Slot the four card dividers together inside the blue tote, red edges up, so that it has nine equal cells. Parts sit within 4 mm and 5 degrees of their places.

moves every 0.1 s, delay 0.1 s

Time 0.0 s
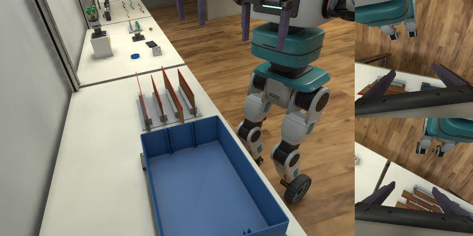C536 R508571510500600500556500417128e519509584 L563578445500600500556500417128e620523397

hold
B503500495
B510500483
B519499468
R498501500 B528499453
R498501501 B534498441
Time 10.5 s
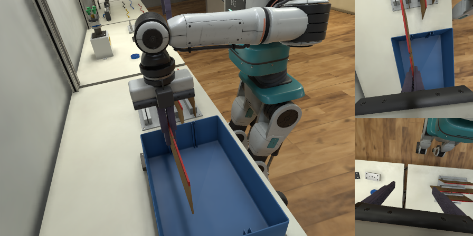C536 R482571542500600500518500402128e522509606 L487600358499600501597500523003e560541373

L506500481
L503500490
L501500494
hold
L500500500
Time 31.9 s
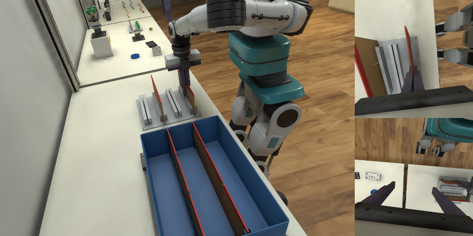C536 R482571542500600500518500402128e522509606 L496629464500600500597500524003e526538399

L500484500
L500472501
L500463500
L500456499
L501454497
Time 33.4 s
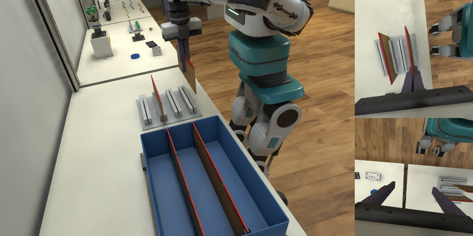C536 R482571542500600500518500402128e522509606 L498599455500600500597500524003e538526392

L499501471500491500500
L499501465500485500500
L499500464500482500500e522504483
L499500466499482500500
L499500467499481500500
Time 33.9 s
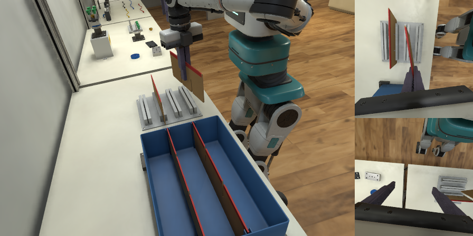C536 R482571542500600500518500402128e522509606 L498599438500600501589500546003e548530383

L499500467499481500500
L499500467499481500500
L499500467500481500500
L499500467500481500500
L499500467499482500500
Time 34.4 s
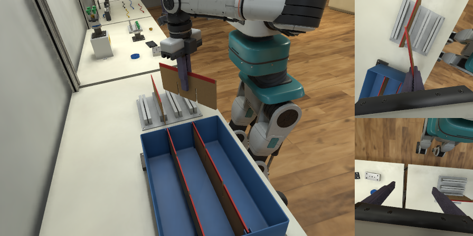C536 R482571542500600500518500402128e522509606 L498599420500600501567500574003e558534376

L498500467499482500500e513504494
L499501467499481500500e514503494
L499500467500481500500
L499500467500481500500
L499500467499481500500
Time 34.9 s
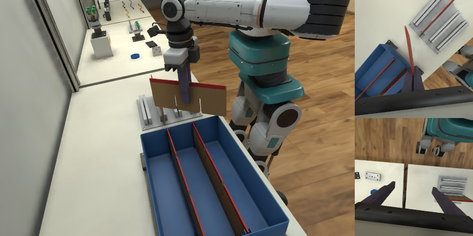C536 R482571542500600500518500402128e522508606 L498599402500600501536499593003e566538372

L499500467499482500500
L499500467500482500500
L499501467500481500500
L499501467499481500500
L499501467499482500500
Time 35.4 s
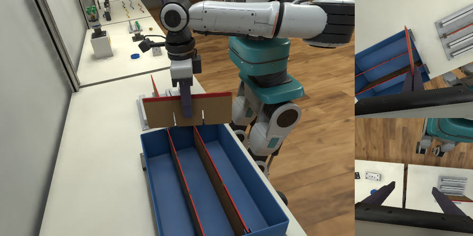C536 R482571542500600500518500402128e522509606 L497599384500600501501499600003e571541370

L499500464499483500500e503498500
L499500463499485500500e502499500
L498499472499491500500e499501500
L499501482e499501500
L499500489e500500500
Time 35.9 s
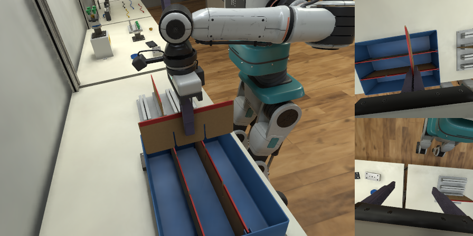C536 R482571542500600500518500402128e522509606 L497599366500600500476500597003e572542370

L500500494500500500500
L500500497
hold
hold
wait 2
L500505500
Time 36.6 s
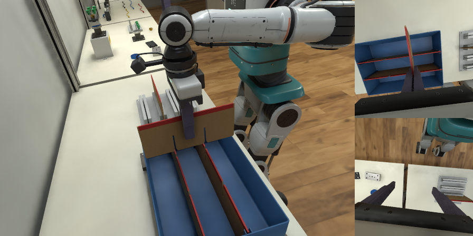C536 R482571542500600500518500402128e522508606 L497599364500600500476500597003e571542370

L500510500
L500513500
L499513500
L500513499
L500515499
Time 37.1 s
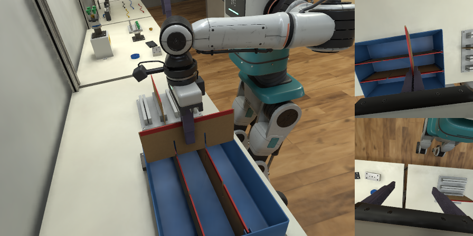C536 R482571542500600500518500402128e522508606 L497604364501600500476500597003e571543370

L500521500500500501500
L500527500
L500529500
L500530500
L500529500
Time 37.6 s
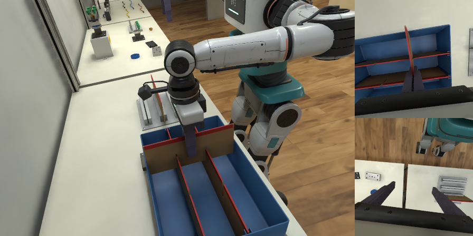C536 R482571542500600500518500402128e522508606 L497617364500600500476500597003e572547369

L500527500
L500520500
L500513500
L500506500
hold
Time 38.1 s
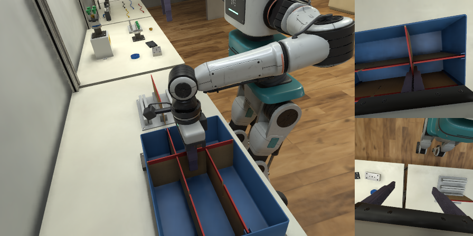C536 R482571542500600500518500402128e522508606 L497629364500600500476500597003e571550369

hold
L500501500500500500513
hold
hold
hold
L500495500500500500516
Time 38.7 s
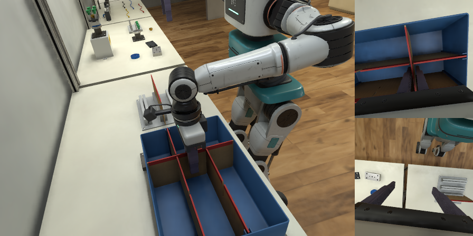C536 R482571542500600500518500402128e522508606 L497630364500600500476500597016e571550369

L500486500
L500474500
L500461500
L498455507
L494457519500503500500
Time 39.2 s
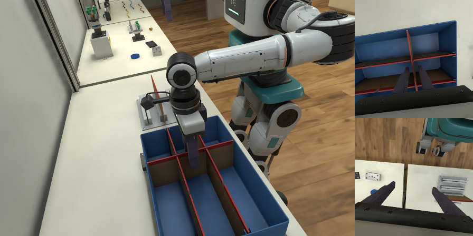C536 R482571542500600500518500402128e522508606 L497619364500600500476500597032e572548369

L491468529500508500500
L490482534500513499500
L490493535500517499500
L490499534500519500500
L490502534500519500500e484491507
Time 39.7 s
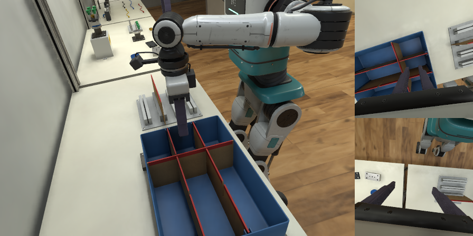C536 R482571542500600500518500402128e522508606 L492604379500600500494500600032e567543371

L490502534500518500500
L489501533500518500500
L490502534501519500500
L490502534501519500500
L490502533501518500500
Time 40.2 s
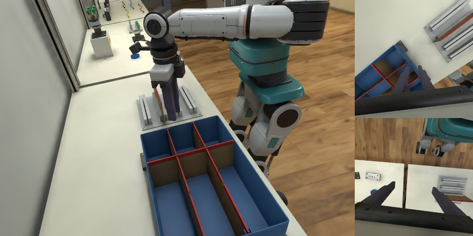C536 R482571542500600500518500402128e522509606 L486605397500600499530501595032e558540374

L489502533500518500500
L489502533500519500500
L490502534501519500500e481494513
L490502534501518500500
L490502533500518500500
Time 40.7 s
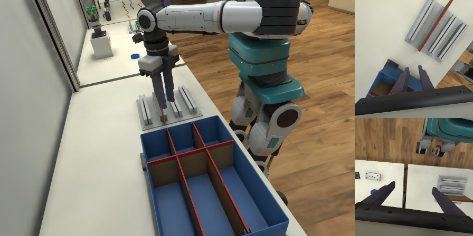C536 R482571542500600500518500402128e522509606 L480607415500600500561500579032e547537380

L490502533500519500500
L490502533501519500500
L490502534501518500500
L489502534500518501500
L490502533500518501500
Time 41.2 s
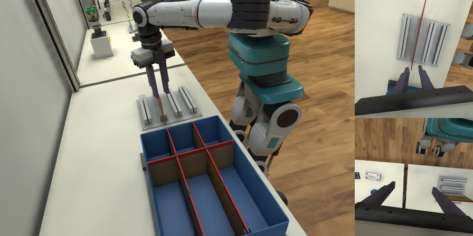C536 R482571542500600500518500402128e522509606 L474608433501600500585500553032e535536390

L490502534500517500500e481498523
L489502537500516500500e480497527
L489502534500512500500
L493501524
L496501513
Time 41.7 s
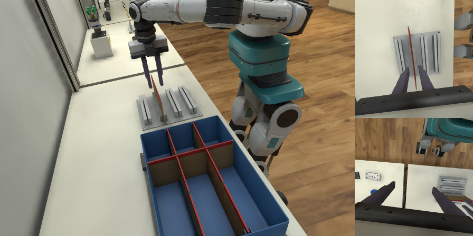C536 R482571542500600500518500402128e522509606 L468609452501600499597500525032e523536403

L498500507501500501500
hold
L499500501
hold
hold
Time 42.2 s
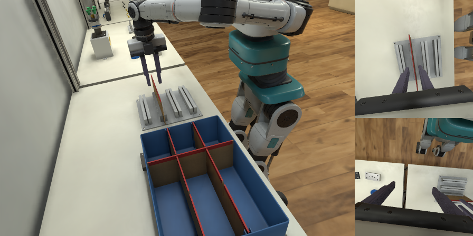C536 R482571542500600500518500402128e522509606 L467609456500600500597500524032e522536405

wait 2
L500506500
L500513500
L500523500
L500531500
L500534499
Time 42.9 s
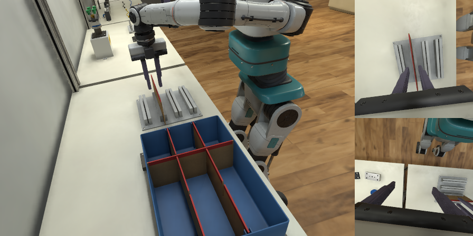C536 R482571542500600500518500402128e522509606 L466614456500600500597500524032e521539405

L500532500
L500524500
L500515500
L500507500
hold
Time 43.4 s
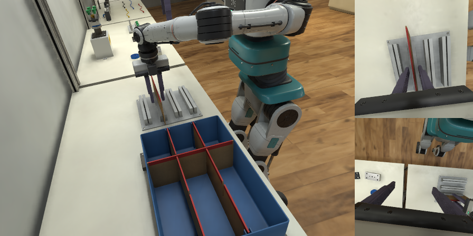C536 R482571542500600500518500402128e522509606 L467629456500600500597500524032e519546405

hold
L500500500500500500468
hold
hold
hold
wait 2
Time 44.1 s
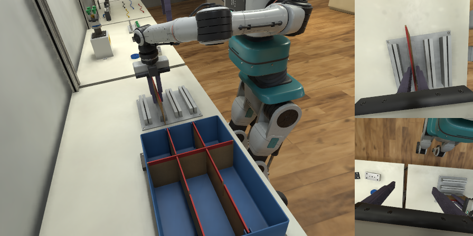C536 R482571542500600500518500402128e522509606 L467630456500600500597500524005e519546405

hold
hold
L500493500
L500484500
L500472500
L499462500e504480501
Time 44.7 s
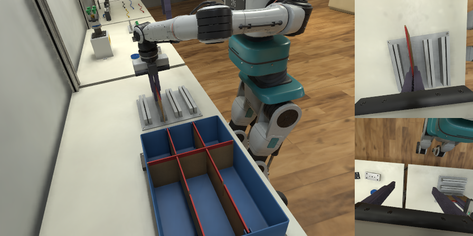C536 R482571542500600500518500402128e522509606 L467626456500600500597500524003e519545405

L500455499e505477502
L501454497e506479501
L503460489e509482496
L504469482
L504482481
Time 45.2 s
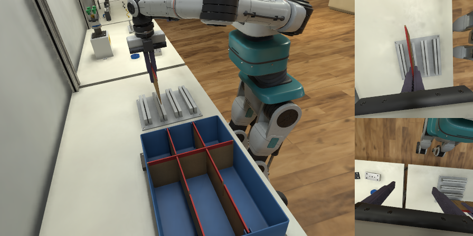C536 R482571542500600500518500402128e522509606 L467604454500600500597500524003e523534404

L503493485
L502499492
L501500497
hold
hold
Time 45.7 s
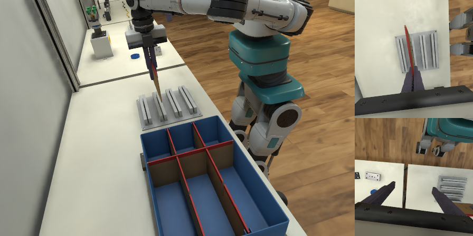C536 R482571542500600500518500402128e522509606 L469599448500600500597500524003e527532400

L502500492
L505500483500498500500
L508500470500494500500
L511501461500489500500
L512501458500485499500
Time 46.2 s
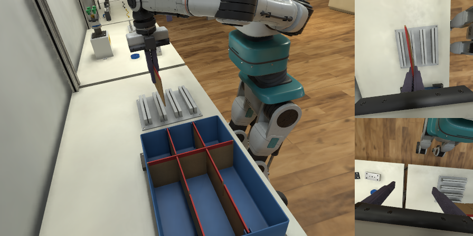C536 R482571542500600500518500402128e522509606 L472599438500600500595500530003e531533395

L512500460500483499500
L512500461500482500500
L512500460499482500500e523501482
L511500460499482499500
L511500460500482499500
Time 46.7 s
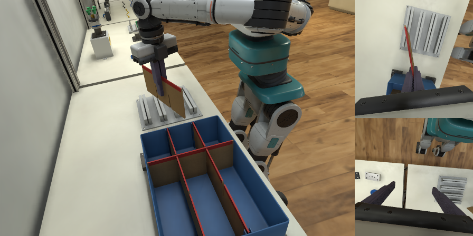C536 R482571542500600500518500402128e522509606 L479599416500600500580500559003e544535383

L511500460500482500500
L511500460499482500500
L512500460499482500500
L512500460499482500500
L511500460500483500500
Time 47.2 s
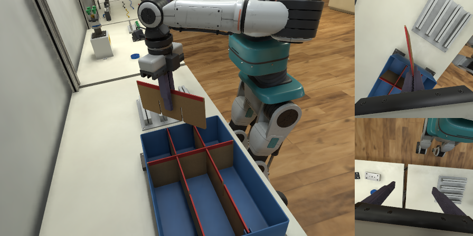C536 R482571542500600500518500402128e522509606 L485599394500600500555500583003e556539375

L511500460500483500500e517503493
L511500460499482500500
L511500461499482500500
L512501461500482499500
L512501460500482499500
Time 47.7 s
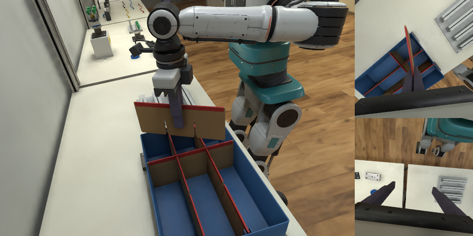C536 R482571542500600500518500402128e522509606 L492599373500600500525500597003e566542371

L511500460499482500500
L511500460499482500500
L512500460499482500500
L512501460499483500500
L511500458499485500500e502498501
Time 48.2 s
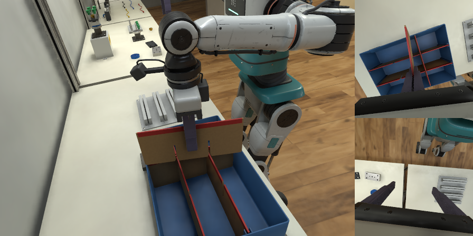C536 R482571542500600500518500402128e522509606 L499599351500600500490500600003e570545370

L511500460499489500500
L508499470499494500500
L505500482
L502500491
L501500495
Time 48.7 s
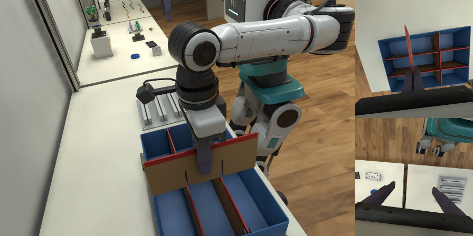C536 R482571542500600500518500402128e522509606 L504600335500600500476500597003e569544370

hold
hold
hold
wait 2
L501505500
L501510499
